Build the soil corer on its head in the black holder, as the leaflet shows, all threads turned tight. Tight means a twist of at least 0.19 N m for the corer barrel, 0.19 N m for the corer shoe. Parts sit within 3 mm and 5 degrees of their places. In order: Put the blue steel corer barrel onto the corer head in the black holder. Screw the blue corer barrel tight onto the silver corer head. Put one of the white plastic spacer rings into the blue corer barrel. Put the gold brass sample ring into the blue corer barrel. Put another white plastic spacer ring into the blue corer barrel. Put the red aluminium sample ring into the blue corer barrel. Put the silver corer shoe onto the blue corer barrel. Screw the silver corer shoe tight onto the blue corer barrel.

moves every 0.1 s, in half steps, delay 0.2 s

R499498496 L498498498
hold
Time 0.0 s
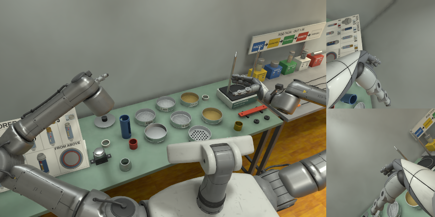C539 R583651479403512520519495598104t509490633i525612635m507613635r489613631e668622374 L428629453512508599590457493104t509510633i525388635m507387635r489387631e382639355

Re508516501
hold
Re510520502
hold
Re508516501
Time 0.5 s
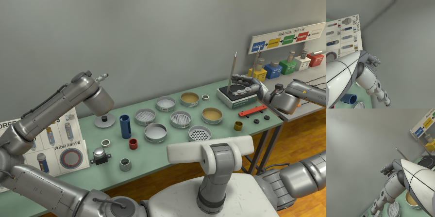C539 R583651479403512520519495598104t509490633i525612635m507613635r489613631e670624374 L428629453512508599590457493104t509510633i525388635m507387635r489387631e382639355

hold
hold
Re506512503
hold
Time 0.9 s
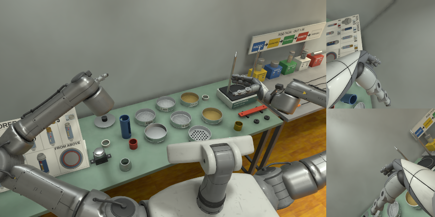C539 R583651479403511520519495598104t509490633i525612635m507613635r489613631e671626374 L428629453512508599590457493104t509510633i525388635m507387635r489387631e382639355

hold
R490508496499502496500 L502504498498502502500t500499500i500501500r500502500
R480514497499504494500 L504510503491506503500t500494501i500503501m500502500
R468524495498508489500 L505522509483512505500t500499500i500501500m500501500r500501500
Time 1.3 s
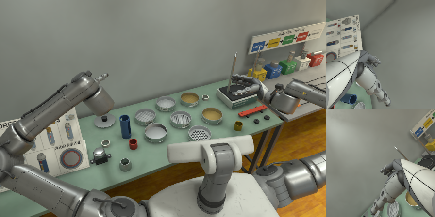C539 R583652479403512520519495598104t509490633i525612635m507613635r489613631e671627374 L428629453512508599590457493104t509510633i525388635m507387635r489387631e382639355

R461532494496510485500 L508532513476516508500m500501500
R454536495496510485500 L511538518474520512500
R454536495496510485500 L513540520470522513500t500501500
R454532495496510487500 L513542520470524513500
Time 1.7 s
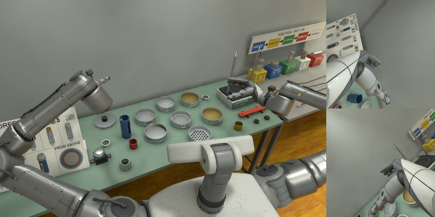C539 R576658479405521525524496597104t509490633i525612635m507613635r489613631e671630379 L430635455520522595591460490102t509508633i525390635m507389635r489388631e382640356

R457536493494510485500e489514545 L515542521469524515500
R456536495494510485500 L515544521469524515500
R454534495494510485500 L515544521471524518500
R454538495492510485500 L515542521471524518500
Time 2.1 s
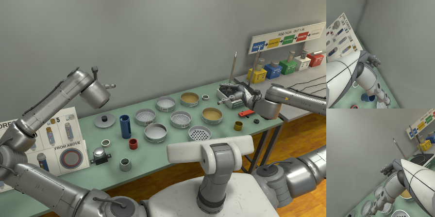C539 R567666478410531530531497595104t509490633i525612635m506613635r489613631e669633387 L434645460532546583593467483103t509509633i525389635m507389635r489388631e383642360

R456534495494510485500 L517542523471522518500
R456534497494510485500 L517542523473522520500
R454534497492510487500 L517544523473522520500
R454534497492510487500 L517546523474522522500
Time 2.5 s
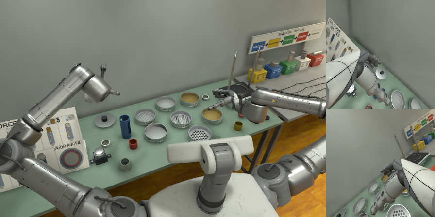C539 R558674478416542535538497593104t509490633i525612635m507613635r489613631e665638400 L438656465537567565593475473103t509508633i525389635m507389635r489388631e387642368

R454536495492510487500 L519544523474524522500
R454536495492510487500 L519544523474524522500
R456534497492510487500 L519544523476522523500
R456534497492510487500 L519544523478522525500
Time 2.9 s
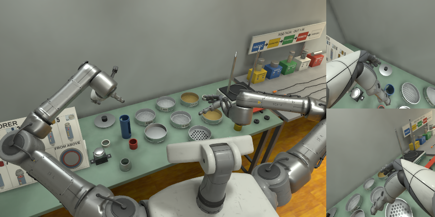C539 R549683478424552538544499590104t509490633i525612635m506613635r489613631e656643414 L441666469534583544591483462103t509508633i525389635m507389635r489388631e392643377

R456534495492508487500 L521544522478522525500
R464528496494508489500 L521546522478522525500
R474518498495506491500 L521546522477522527500
R486508498 L521546522479522527500
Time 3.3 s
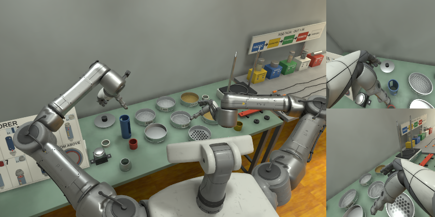C539 R540691478432562540550500587104t509490633i525612635m507613635r489613631e644647427 L445677474524594523586491449103t509508633i525389635m507389635r489388631e399643386

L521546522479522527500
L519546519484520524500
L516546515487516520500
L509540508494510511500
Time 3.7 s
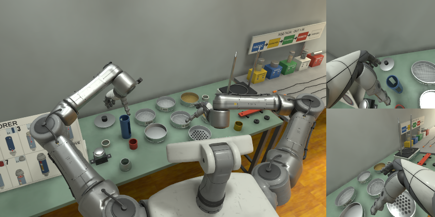C539 R538693478435564540552499586104t509490633i525612635m507613635r489613631e642648429 L449687478507600505577498436103t509508633i525389635m507389635r489388631e407644395

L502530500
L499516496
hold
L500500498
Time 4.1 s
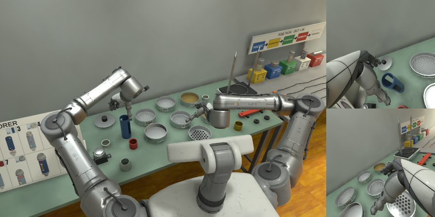C539 R538693478434564540552499586104t509490633i525612635m507613635r489613631e642648429 L450696479500600500573500432103t509508633i525389635m507389635r489388631e409647397

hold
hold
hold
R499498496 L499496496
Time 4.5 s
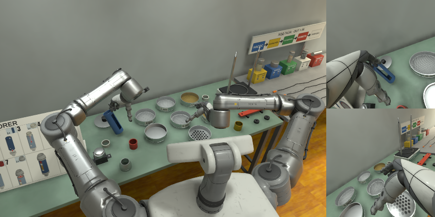C539 R538693478434564540552499586104t509490633i525612635m507613635r489613631e642648429 L450696480500600500573500432103t509508633i525389635m507389635r489388631e409647397

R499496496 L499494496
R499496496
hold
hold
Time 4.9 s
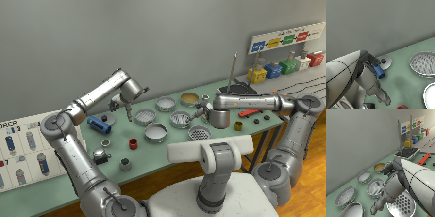C539 R537692478434564540552499586104t509490633i525612635m507613635r489613631e642648429 L450696479500600501573500432103t509508633i525389635m507389635r489388631e409646397

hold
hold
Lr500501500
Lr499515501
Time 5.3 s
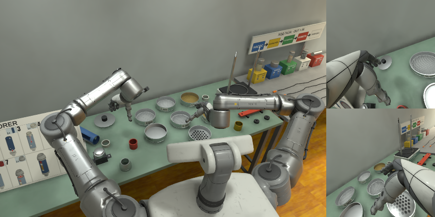C539 R537692478434564540552499586104t509490633i525612635m507613635r489613631e642648429 L450696479500600501573500432103t509508633i525389635m507389635r489388631e409646397

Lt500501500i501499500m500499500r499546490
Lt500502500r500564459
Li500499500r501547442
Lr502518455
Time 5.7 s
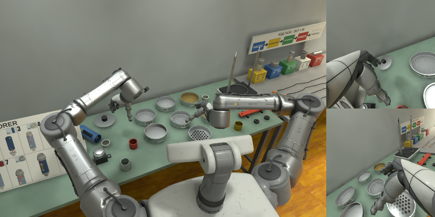C539 R537692478434564540552499586104t509490633i525612635m507613635r489613631e642648429 L450696479500600501573500432104t509509633i525388635m507388635r488424626e409646397

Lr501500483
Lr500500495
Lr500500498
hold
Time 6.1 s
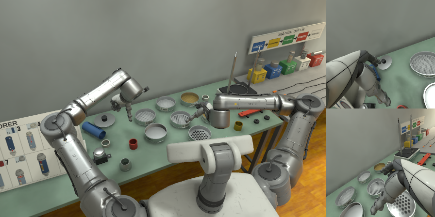C539 R537692478434564540552499586104t509490633i525612635m507613635r489613631e642648429 L450696479500600501573500432104t509510633i525388635m507388635r489456574e409646397

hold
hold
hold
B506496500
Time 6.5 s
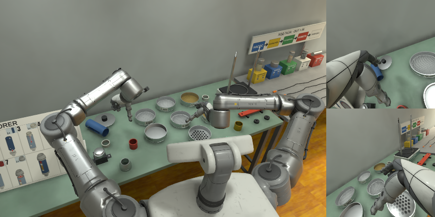C539 R537692478434564540552499586104t509490633i525612635m507613635r489613631e642648429 L450696479500600501573500432104t509510633i525388635m507388635r489456572e409646397

B517488500
B529479500
B536474500
B538473500
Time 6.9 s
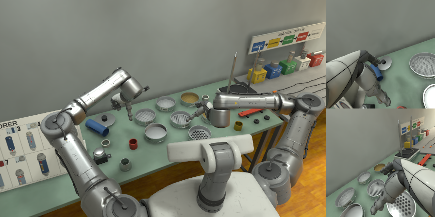C539 R539692481435564540552499586104t509490633i525612635m507613635r489613631e644648437 L451695483500600501573501432104t509510633i525388635m507388635r489456572e412647404

B533476500
R498492489500500500500 L498492489500500500500 B523483500
hold
hold
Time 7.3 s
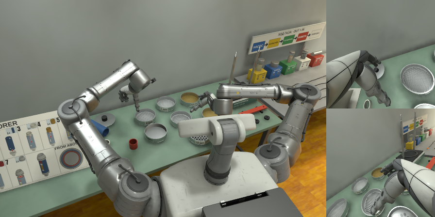C539 R546693501434564540552500586104t509490633i525612635m507613635r489613631e651648452 L459696502500600500573500432104t509510633i525388635m507388635r489456572e418646420

hold
hold
R503504507
hold
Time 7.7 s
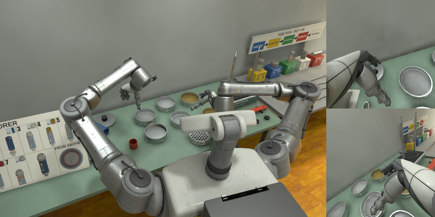C539 R546692500434564540552500586104t509490633i525612635m507613635r489613631e650648452 L458695501500600500573500432104t509510633i525388635m507388635r489456572e418646420

hold
hold
L493500495500496500500t501496501i500502501m500502500
L486504496502490498500t500495501i500501500m500501500
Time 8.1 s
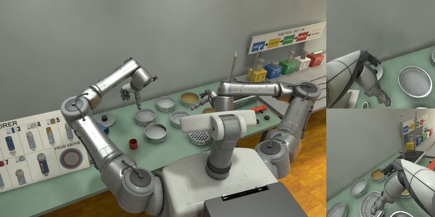C539 R547693501434564540552500586104t509490633i525612635m507613635r489613631e651648452 L459696503500600500573500432104t509510633i525388635m507388635r489456572e418646420

L474508496505480497500t500490502i500503501m500504500r500500498
L464508494505472497500t500499500m500502500r500500499
L457510493505466497500i500502500
L453512492507464497500r500500501
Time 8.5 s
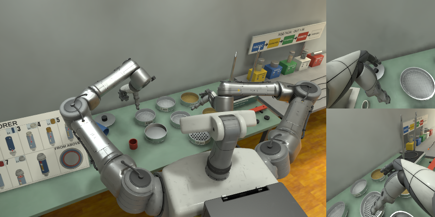C539 R546693501434564540552500586104t509490633i525612635m507613635r489613631e651648452 L455697502501600502580500440096t510503634i525390636m507391635r489456571e417647419

L451514492507462497500
L451514490507462497500t500501500
L451514492509462497500
L453514492508462499500
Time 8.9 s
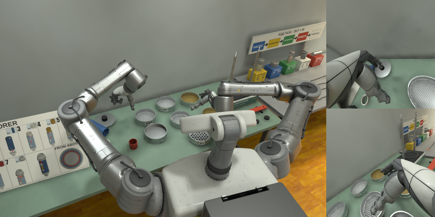C539 R546692501434564540552500586104t509490633i525612635m507613635r489613631e651648452 L445700501503600507593500464098t509506634i525392635m506391635r489456571e415649418

L453514492508462499500
L453514490506462499500
L453514490506462499500e503502505
L453514492508462501500e505494505
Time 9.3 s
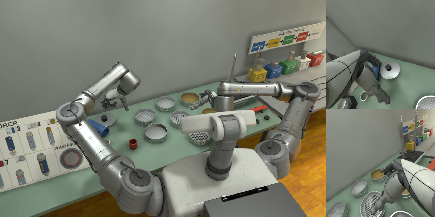C539 R546692501434564540552500586104t509490633i525612635m507613635r489613631e651648452 L435703500502599513600500491099t509507634i525391635m506391635r489456571e414652417

L455512493508462503500e508486503
L455512493508462501500e507494505
L455512493508464503500e507506507
L453514492508464503500e509504509
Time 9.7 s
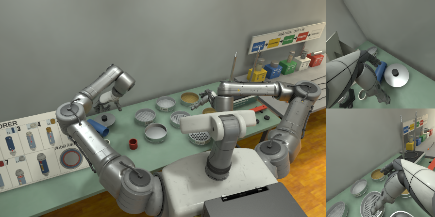C539 R546693501434564540552500586104t509490633i525612635m507613635r489613631e651648452 L425707499497598519598500519099t509507634i525391635m506391635r489456571e414650417

L455514493508462503500e513498510
L455512493508462503500
L455514493505462505500
L455514493505462505500
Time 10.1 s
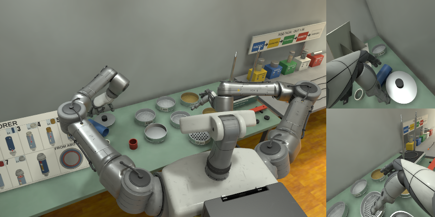C539 R546693501434564540552500586104t509490633i525612635m507613635r489613631e651648452 L414710498489597522589499546099t509507634i525391635m506391635r489456571e415650418

L455514493505462505500
L457514493507464505500
L457512493505466507500
L462510494503468505500
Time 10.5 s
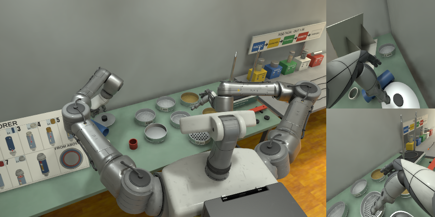C539 R546692501434564540552500586104t509490633i525612635m507613635r489613631e651648452 L404713497480596522573500568099t509507634i525391635m506391635r489456571e418653421

L474508496503476505500
L485504495504486503500
L493500495502494502500
R500498498 L497498495
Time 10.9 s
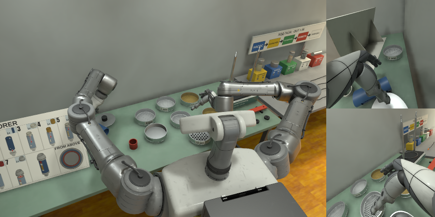C539 R546692501434564540552500586104t509490633i525612635m507613635r489613631e651648452 L397715497473594519557500582099t509507634i525391635m506391635r489456571e421656424

hold
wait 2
L500498498
L502498498
hold
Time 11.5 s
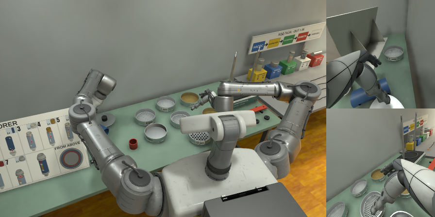C539 R546693501434564540552500586104t509490633i525612635m507613635r489613631e651648452 L396716496472594519556500583099t509507634i525391635m506391635r489456571e421656424

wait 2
Lm500501500
Lt500501500i498499500m499516499
Lt500502500i495497500m499541485
Lt500503499i493497499m500555460
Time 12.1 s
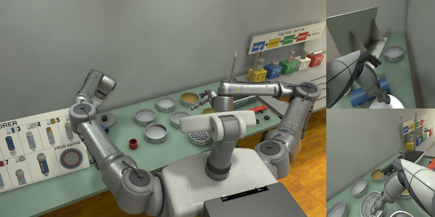C539 R546693501434564540552500586104t509490633i525612635m507613635r489613631e651648452 L396716497472594519556500583097t509507634i525391635m506396635r489456571e421656424

Li494498499m501541449
hold
Lt500501500
Li499500500
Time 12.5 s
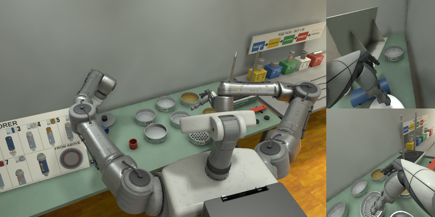C539 R546693501434564540552500586104t509490633i525612635m507613635r489613631e651648452 L396716496472594519556500583073t509509633i517388634m507452584r489456571e421656424

Lm500500499
hold
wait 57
L500508498t500497501i500505501
L500522498t501493501i500508501
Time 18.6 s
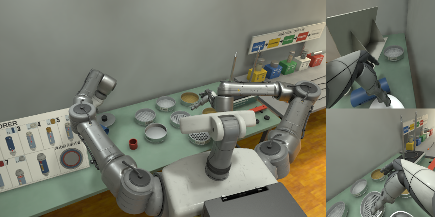C539 R546693501434564540552500586104t509490633i525612635m507613635r489613631e651648452 L396716496472594519556500583073t509510633i516388634m507453581r489456571e421656424

L500536498t501491501i500510501
L500542498t502490500i500510500
L502544498t502491500i500510500
L500538498t502491500i500510500
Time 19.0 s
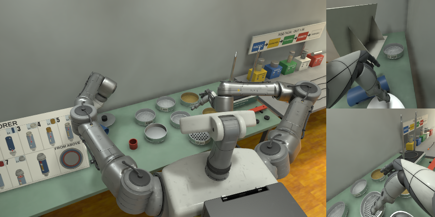C539 R546693501434564540552500586104t509490633i525612635m507613635r489613631e651648452 L396722497472594519556500583057t510500634i516400636m507453581r489456571e422660425

L500528498t502491500i500510500
L501518496t502490500i500510500
Lt502491500i500511500
L500500498t502491500i500511500
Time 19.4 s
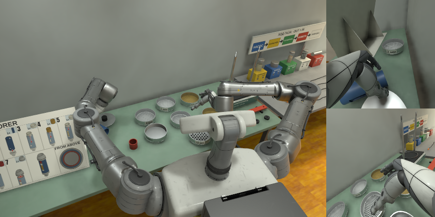C539 R546693501434564540552500586104t509490633i525612635m507613635r489613631e651648452 L396729497472594519556500583039t512488634i516413636m507453580r489456571e423664425

Lt500503500i500511500
Lt499502500i500502500
L500498498t500497499i501506498m500500499r500500499
L505490497502500502500t501489499i501507498m500500496r500500497
